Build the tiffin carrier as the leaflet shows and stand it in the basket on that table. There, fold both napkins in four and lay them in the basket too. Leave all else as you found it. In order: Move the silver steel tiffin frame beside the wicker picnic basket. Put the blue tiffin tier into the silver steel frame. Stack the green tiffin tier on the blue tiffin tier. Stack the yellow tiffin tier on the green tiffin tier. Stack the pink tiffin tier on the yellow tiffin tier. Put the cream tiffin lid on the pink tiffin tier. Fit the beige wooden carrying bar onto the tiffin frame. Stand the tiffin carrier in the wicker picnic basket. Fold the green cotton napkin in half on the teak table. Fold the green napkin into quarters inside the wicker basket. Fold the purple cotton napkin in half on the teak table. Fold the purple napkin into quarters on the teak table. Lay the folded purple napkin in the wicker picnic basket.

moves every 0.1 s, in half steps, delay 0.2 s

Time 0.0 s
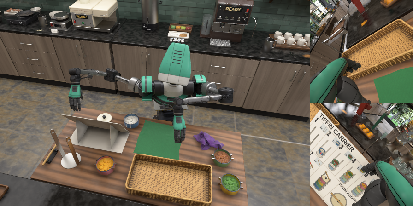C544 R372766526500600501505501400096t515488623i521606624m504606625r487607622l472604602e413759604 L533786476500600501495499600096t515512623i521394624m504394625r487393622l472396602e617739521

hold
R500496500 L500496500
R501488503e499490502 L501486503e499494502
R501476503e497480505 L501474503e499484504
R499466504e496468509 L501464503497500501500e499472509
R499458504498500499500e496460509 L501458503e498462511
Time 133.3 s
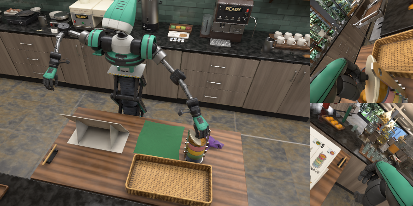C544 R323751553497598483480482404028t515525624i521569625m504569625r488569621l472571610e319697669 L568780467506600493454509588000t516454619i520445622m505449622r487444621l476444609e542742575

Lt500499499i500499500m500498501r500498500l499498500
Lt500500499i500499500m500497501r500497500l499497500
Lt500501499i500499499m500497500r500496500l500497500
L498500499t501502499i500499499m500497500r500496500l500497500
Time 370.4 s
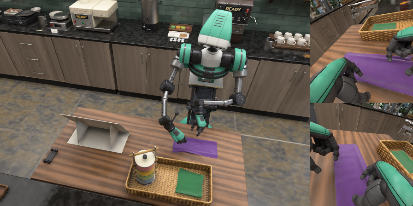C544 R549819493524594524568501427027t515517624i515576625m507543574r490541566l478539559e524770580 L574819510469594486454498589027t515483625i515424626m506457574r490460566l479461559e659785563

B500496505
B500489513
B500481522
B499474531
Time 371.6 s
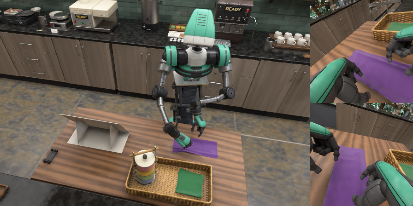C544 R558819484515594530587501451027t515517624i515576625m507543574r490541566l478539559e507770559 L575819507475594477429498570027t515483625i515424626m506457574r490460566l479461559e640785584

B502439573
B502440571
B501442568
B501445565
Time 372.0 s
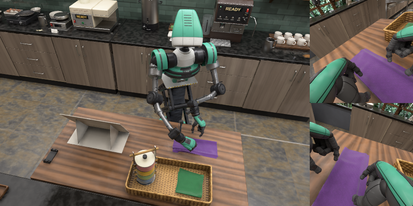C544 R564819479509594533596501471027t515517624i515576625m507543574r490541566l478539559e499770541 L577819506480594472416498554027t515483625i515424626m506457574r490460566l479461559e624785594

B500450560
B500456553
B500462545
B500469537
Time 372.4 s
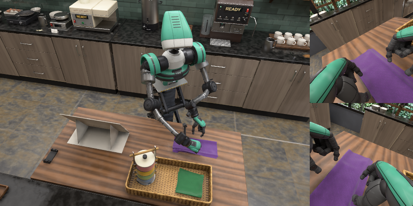C544 R570819476503594534599501488027t515517624i515576625m507543574r490541566l478539559e495770526 L578819505485594469408498538027t515483625i515424626m506457574r490460566l479461559e609785600

B500476528
B500484519
B500492510
hold
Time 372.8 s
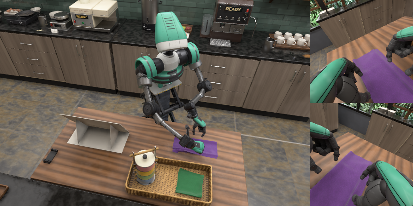C544 R574819475500594534600501497027t515517624i515576625m507543574r490541566l478539559e495770518 L579819504488594468405498530027t515483625i515424626m506457574r490460566l479461559e602785602

hold
hold
hold
hold
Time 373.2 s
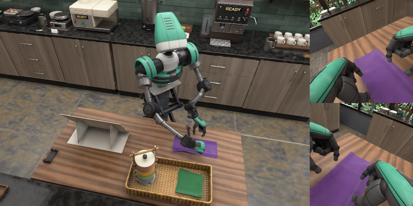C544 R575819475500594534600501497027t515517624i515576625m507543574r490541566l478539559e495770518 L580819504488594468404498530027t515483625i515424626m506457574r490460566l479461559e601785602

hold
hold
hold
R495510504 L493508493
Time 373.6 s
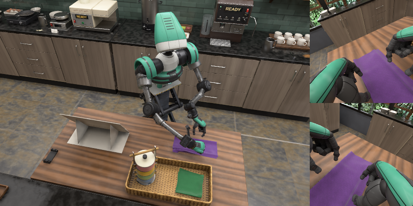C544 R574819475500594534600501497027t515517624i515576625m507543574r490541566l478539559e495770518 L579819504488594468405498530027t515483625i515424626m506457574r490460566l479461559e601785602

R487526508 L484522482500502500500
R485538512 L481534478
R489542509 L486540481
R495540507 L493542488
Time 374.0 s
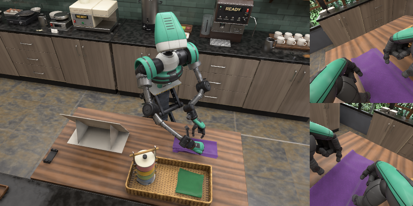C544 R573824476500594534600501497027t515517624i515576625m507543574r490541566l478539559e493773519 L577823501488594468405498531027t515483625i515424626m506457574r490460566l479461559e599785600

R500538507 L497540493
R500530507 L499530497
R498522506 L498518499
R497520505i500502500 L497512498
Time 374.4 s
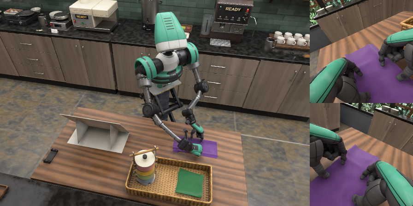C544 R572830477501594534600500497027t515517624i515575625m507543574r490541566l478539559e494774521 L576831499488594468405498530027t515483625i515424626m506457574r490460566l479461559e595786600

R498516503 L499512497
R497516501 Lt500501500
R497514501i499502501 L501510498
Lt501501500i500501500
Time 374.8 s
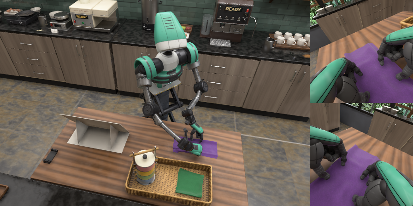C544 R572830477500594534600501497027t515517624i515575625m507543574r490541566l478539559e494774521 L576831499488594467405498531027t514482625i515423625m506457574r490460566l479461559e595786600

Ri499503501
hold
Lt501501500
Rt500501500i499500500 Lt501499500i500502500
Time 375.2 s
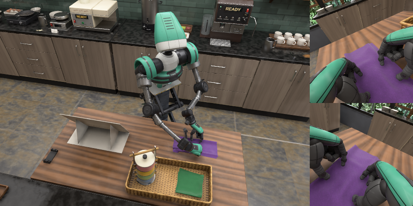C544 R572830477501594534600500497027t515517624i515575626m507543574r490541566l478539559e494774521 L576831499488594467405499531027t515483624i515424625m506457574r490460566l479461559e595786600

Rt500505500i500495500 Lt500495500i500505500
R497512501
Ri500495500 Li500506500
Rt500505500i500494500 Lt499495500i500506500
Rt500505500i500494500 L498512499t499495500i500506500
R496514499i500494500 Li500507500
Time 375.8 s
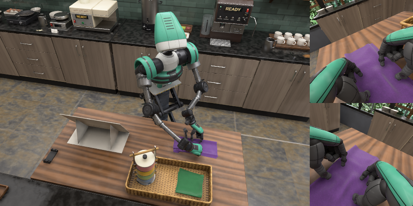C544 R573830477501594534600500497022t516520625i515573626m507543574r490541566l478539559e494774521 L576831499489594467405499530023t516479625i515425626m506457574r490460566l479461559e595786600

Rt499505500i500493500 Lt499495500i500508500
Rt499505500i500493500 L497510501t499495499i500509499
R496514499t499505500i499498500 L497512501t500495500i501510499
Rt499506499 Lt500495500i501510499
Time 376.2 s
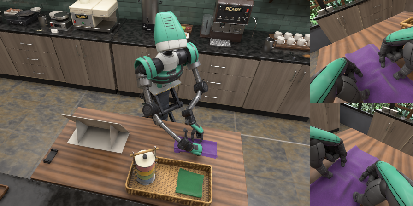C544 R573830477501594534600500497016t516525625i515568626m507543574r490541566l478539559e494774521 L576831499489594467405499530018t515475625i514427627m506457574r490460566l479461559e595786600

Rt499506499
Ri500500499 Lt499496500i500507500
Rt500504500 Lt499496500i500506500
Lt499495500i500507500
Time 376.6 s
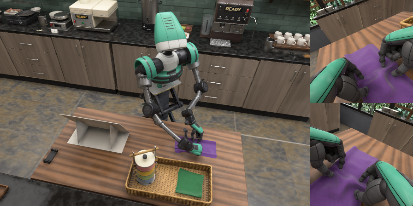C544 R573830478501594534600500497009t515531624i515568626m507543574r490541566l478539559e494774521 L575831499488594467405499531008t516470625i516436626m506457574r490460566l479461559e595786600

Rt500503500 Lt500494499i501508499
Rt499503500i499501500 L498512499t499494499i501509499
Rt499504500 Lt499495500i501509499
Li501508499
